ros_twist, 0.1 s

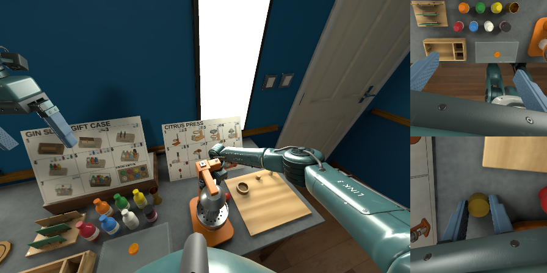R 533 -80 7, 0 0 -100, -85 -52 -1, 31. L 349 320 443, 1 0 -100, 0 -100 0, 110. Base. Camera 116 -5 619, 80 -5 -60, -6 -100 0

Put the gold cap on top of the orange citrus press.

right_twist: {linear: {x: 0.001, y: 0.000, z: 0.118}, angular: {x: 0.00, y: 0.00, z: 0.00}}
right_gripper: {position: 0.000}
left_twist: {linear: {x: 0.000, y: 0.000, z: 0.000}, angular: {x: 0.00, y: 0.00, z: 0.00}}
left_gripper: {position: 0.110}
cmd_vel: {linear: {x: 0.000, y: 0.000}, angular: {z: 0.00}}
